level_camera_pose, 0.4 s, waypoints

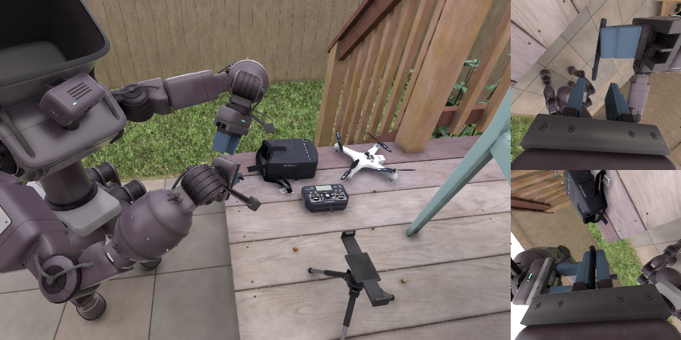R -46 514 609, 31 52 80, -31 85 -43, 7. L -73 474 675, -34 82 -46, -49 -57 -66, 35. Camera 1483, 1 63 78, 100 -2 0
R488629402531552580469585457007 L482618419466582454451443434035

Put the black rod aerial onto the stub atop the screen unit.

R488629402531552580469585457005 L475631413466582453454442432035
